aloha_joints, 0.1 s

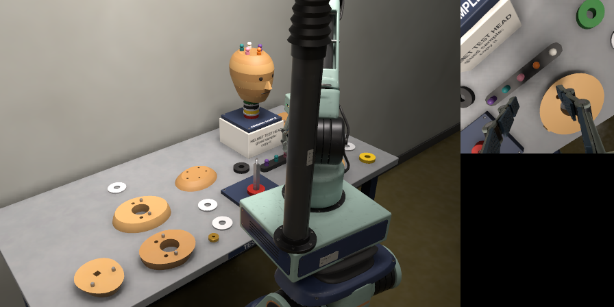R joints 37 37 4 108 -4 36 -16, 424 -259 80, 0 1 -100, -25 -97 -1, 79. Torso joints 341. Base. Camera -663 608 851, 76 -42 -50, -49 -87 -1
[0.643, 0.641, 0.072, 1.881, -0.063, 0.630, -0.286, 0.57, 0.341, 0.000, 0.000, 0.000]

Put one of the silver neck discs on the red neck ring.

[0.728, 0.720, 0.070, 1.736, -0.071, 0.689, -0.385, 0.57, 0.341, 0.000, 0.000, 0.000]
